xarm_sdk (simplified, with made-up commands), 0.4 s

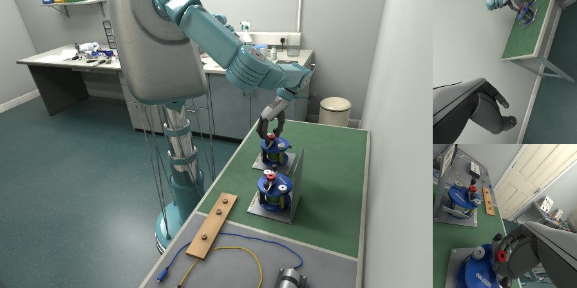R 275 -371 120, 0 1 -100, -100 -4 0, 27, tips 15 26 124, 24 68 126, 7 67 125. L 459 298 210, 31 14 -94, -42 91 0, 11, tips 16 -28 124, 16 -65 125, 6 -43 74. Base. Camera -156 -1148 656, 23 81 -53, 94 -33 -9
right.set_servo_cartesian([274.5, -370.8, 120.5, -179.8, 0.4, -87.8])
right.set_gripper_position(237)
right.move_thumb(15.0, 25.9, 124.2)
right.move_index(23.9, 67.9, 125.9)
right.move_middle(6.8, 67.5, 125.4)
left.set_servo_cartesian([459.0, 297.6, 210.3, 180.0, 20.0, -155.1])
left.set_gripper_position(96)
left.move_thumb(15.6, -28.4, 124.2)
left.move_index(15.6, -65.4, 125.1)
left.move_middle(6.4, -43.0, 74.3)
base.move(0.0, 0.0, 0.0)

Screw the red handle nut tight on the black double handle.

right.set_servo_cartesian([274.7, -370.7, 120.5, -179.8, 0.3, -88.0])
right.set_gripper_position(143)
right.move_thumb(15.0, 30.9, 124.2)
right.move_index(23.9, 60.9, 125.3)
right.move_middle(6.8, 62.2, 125.4)
left.set_servo_cartesian([458.9, 297.5, 210.3, 180.0, 20.0, -155.1])
left.move_thumb(15.5, -27.9, 124.2)
left.move_index(15.3, -64.6, 125.1)
left.move_middle(6.3, -42.9, 73.7)
base.move(0.1, 0.1, 0.0)
